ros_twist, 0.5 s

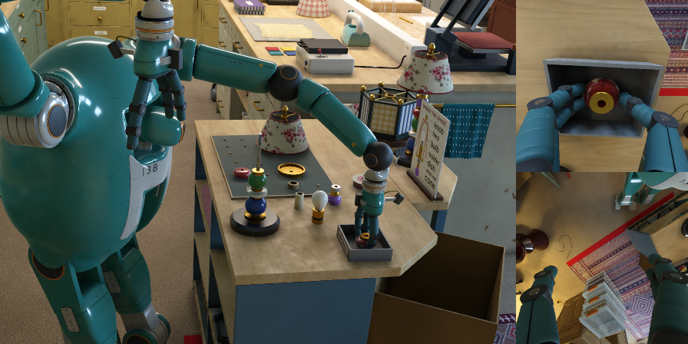R 308 -315 1248, 0 0 -100, 0 100 0, 126, tips 0 -75 146, 12 74 147, -12 74 147. L 597 277 786, 0 1 -100, 46 -89 -1, 45, tips 0 32 146, 12 -30 147, -12 -30 146. Base. Camera 801 -1231 1651, -29 86 -42, 94 34 6

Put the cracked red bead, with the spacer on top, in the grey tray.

right_twist: {linear: {x: 0.000, y: 0.000, z: 0.000}, angular: {x: 0.00, y: 0.00, z: 0.00}}
right_gripper: {position: 0.126}
right_thumb: {thumb_x: 0.000, thumb_y: 0.000, thumb_z: 0.000}
right_index: {index_x: 0.000, index_y: 0.000, index_z: 0.000}
right_middle: {middle_x: 0.000, middle_y: 0.000, middle_z: 0.000}
left_twist: {linear: {x: 0.001, y: 0.001, z: -0.003}, angular: {x: 0.00, y: 0.00, z: 0.00}}
left_gripper: {position: 0.031}
left_thumb: {thumb_x: 0.000, thumb_y: 0.000, thumb_z: 0.000}
left_index: {index_x: 0.000, index_y: 0.000, index_z: 0.000}
left_middle: {middle_x: 0.000, middle_y: 0.000, middle_z: 0.000}
cmd_vel: {linear: {x: 0.000, y: 0.000}, angular: {z: 0.000}}
